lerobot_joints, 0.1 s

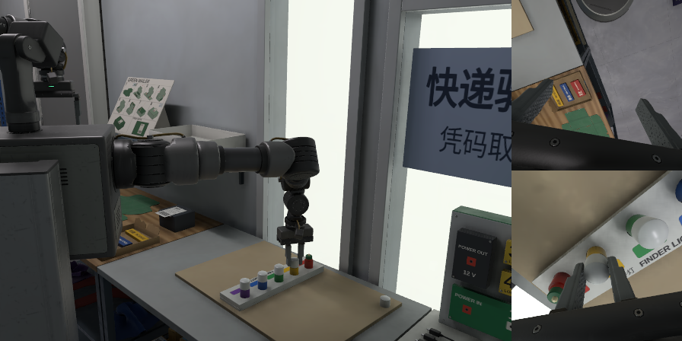R joints 83 86 -112 81 -61 4 81, 325 -689 78, 1 0 -100, -9 100 0, 29. L joints 159 -5 -137 92 -28 66 -164, 455 31 541, 0 0 -100, 0 100 0, 110. Torso joints 806. Base. Camera -973 -304 737, 95 -19 -25, -19 -98 0
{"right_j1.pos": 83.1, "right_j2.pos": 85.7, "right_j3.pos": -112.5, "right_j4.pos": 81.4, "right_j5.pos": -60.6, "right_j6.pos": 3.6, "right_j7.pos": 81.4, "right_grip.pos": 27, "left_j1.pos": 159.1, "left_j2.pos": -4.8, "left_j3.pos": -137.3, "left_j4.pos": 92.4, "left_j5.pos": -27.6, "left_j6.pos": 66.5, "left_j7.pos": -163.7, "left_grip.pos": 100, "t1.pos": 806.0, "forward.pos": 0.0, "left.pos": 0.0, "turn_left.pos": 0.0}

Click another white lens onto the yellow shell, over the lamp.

{"right_j1.pos": 81.3, "right_j2.pos": 84.4, "right_j3.pos": -113.6, "right_j4.pos": 79.6, "right_j5.pos": -58.1, "right_j6.pos": 5.0, "right_j7.pos": 81.3, "right_grip.pos": 17, "left_j1.pos": 158.7, "left_j2.pos": -5.6, "left_j3.pos": -137.4, "left_j4.pos": 91.3, "left_j5.pos": -27.6, "left_j6.pos": 67.1, "left_j7.pos": -163.7, "left_grip.pos": 100, "t1.pos": 805.1, "forward.pos": 0.0, "left.pos": 0.0, "turn_left.pos": 0.0}
